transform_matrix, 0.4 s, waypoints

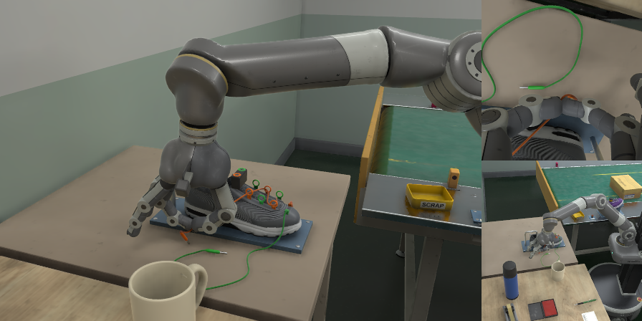R 707 234 54, 14 -5 -99, 92 38 11, 0, tips 0 -11 158, 30 95 176, 0 7 161, -30 95 176. Camera 279 761 452, 49 -79 -37, -85 -53 1
matrix: -0.371 0.918 0.142 0.707 0.924 0.381 -0.047 0.234 -0.097 0.113 -0.989 0.054; gripper: 0.000; thumb: 0.000 -0.011 0.158; index: 0.030 0.095 0.176; middle: 0.000 0.007 0.161; ring: -0.030 0.095 0.176

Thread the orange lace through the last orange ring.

matrix: -0.388 0.915 0.107 0.659 0.921 0.389 0.013 0.260 -0.030 0.103 -0.994 0.027; thumb: 0.000 -0.006 0.155; middle: 0.000 -0.004 0.154
